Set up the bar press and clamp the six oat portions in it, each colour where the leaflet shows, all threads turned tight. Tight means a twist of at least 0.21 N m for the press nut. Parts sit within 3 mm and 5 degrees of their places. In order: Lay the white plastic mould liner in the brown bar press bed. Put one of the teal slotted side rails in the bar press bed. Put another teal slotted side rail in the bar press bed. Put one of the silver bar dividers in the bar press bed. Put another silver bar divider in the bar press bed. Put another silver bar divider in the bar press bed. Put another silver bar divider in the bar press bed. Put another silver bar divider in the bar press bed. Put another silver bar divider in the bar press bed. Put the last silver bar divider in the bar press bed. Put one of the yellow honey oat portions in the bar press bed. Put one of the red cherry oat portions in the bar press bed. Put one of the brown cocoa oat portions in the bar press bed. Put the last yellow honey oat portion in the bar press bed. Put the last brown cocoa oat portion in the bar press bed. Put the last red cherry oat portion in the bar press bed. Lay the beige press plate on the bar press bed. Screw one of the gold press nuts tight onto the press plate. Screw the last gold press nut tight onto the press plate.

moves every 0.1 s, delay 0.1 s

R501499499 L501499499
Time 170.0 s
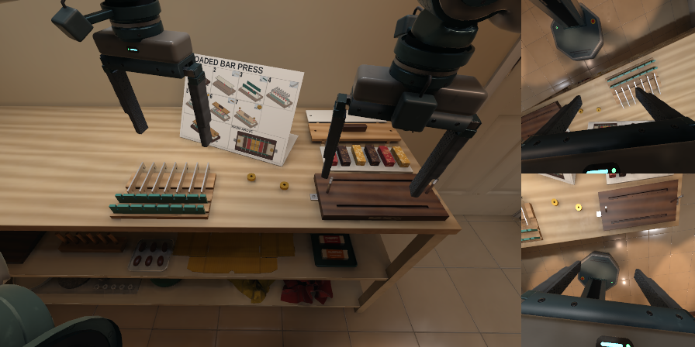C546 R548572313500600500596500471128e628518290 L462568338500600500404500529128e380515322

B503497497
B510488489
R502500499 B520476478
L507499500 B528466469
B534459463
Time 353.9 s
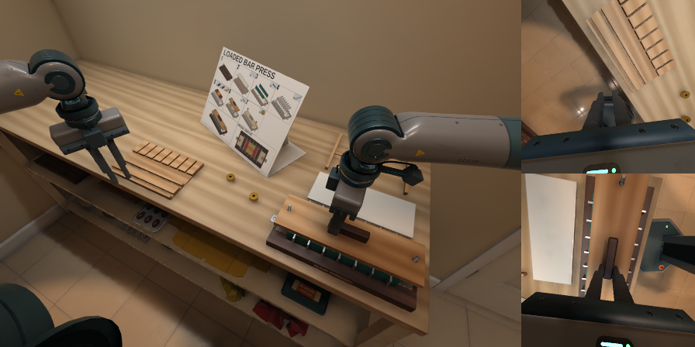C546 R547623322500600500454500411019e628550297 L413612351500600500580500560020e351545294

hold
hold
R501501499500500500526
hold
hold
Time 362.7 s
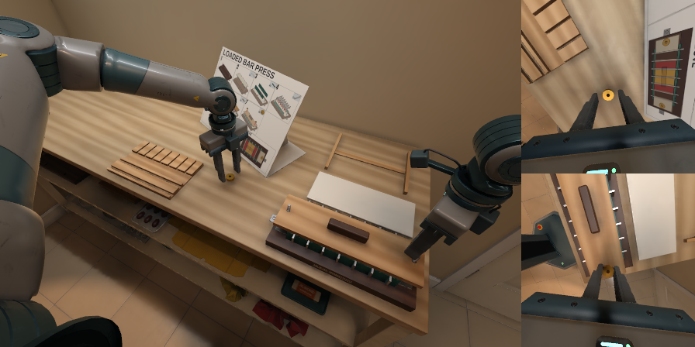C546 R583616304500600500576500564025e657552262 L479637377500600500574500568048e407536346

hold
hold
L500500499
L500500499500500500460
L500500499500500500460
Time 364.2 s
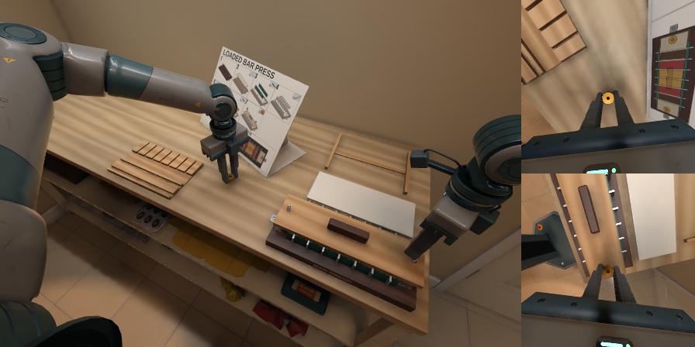C546 R583616304500600500576500564025e657552262 L479639376500600500574500568025e407537346

L520468479e509479500
L533467465500498500500e519477503
L544469454500498500500e530478506
L550470449500497500500e537477507
L552471447499497500500e542477507
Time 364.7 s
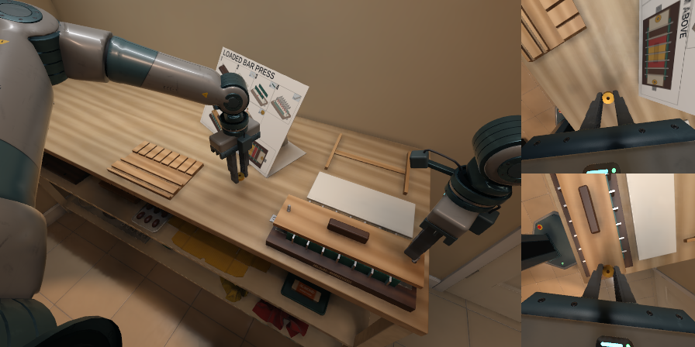C546 R583616304500600500576500564025e657552262 L491627364500600501572500569025e414528347

L552472446499497500500
L552471446499497500500
L551472446499497500500
L548473449500497500500
L543477454
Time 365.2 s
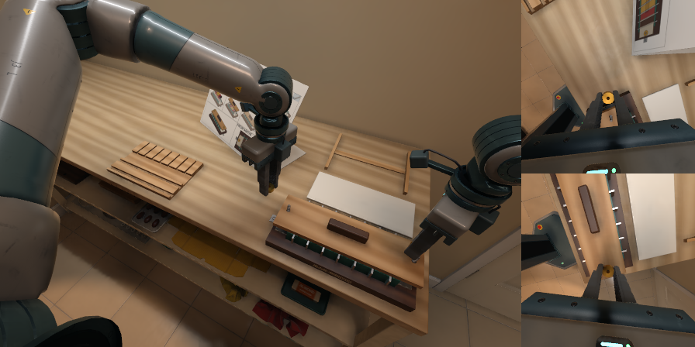C546 R583616304500600500576500564025e656552262 L512616343500600500569500573025e433518348

L535486462500498500500
L528495470e533493500
L518504480499499499500e524500501
L510510489
L503510495
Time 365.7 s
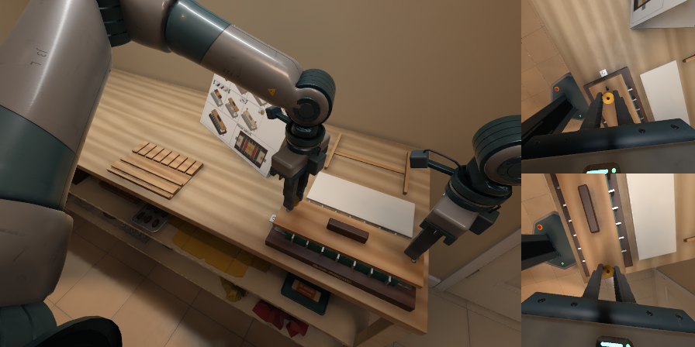C546 R583616304500600500576500564025e656552262 L523615332500600500567500574025e446515348

hold
hold
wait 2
L499499499
hold
R500499498500497500500 L497499501500498500500
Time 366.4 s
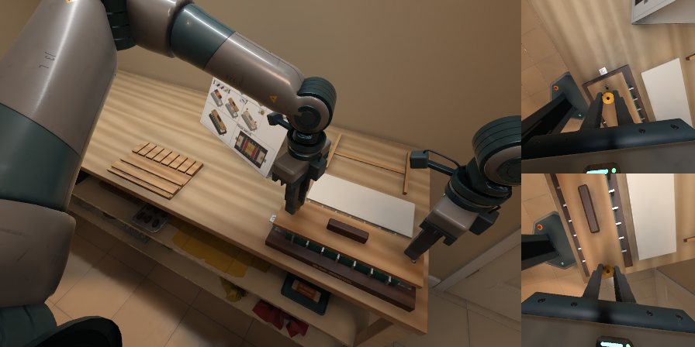C546 R583616304500600500576500564025e656552262 L523616332500600500567500574025e446516349

R501500495500493500500 L494500505500494500500
R503501492500489500500 L491501507500491500500
R504501492501486500500 L490502508500489500500
R504501493500486500500 L492502506501489500500
R502501496500488500500 L495502503501491500500
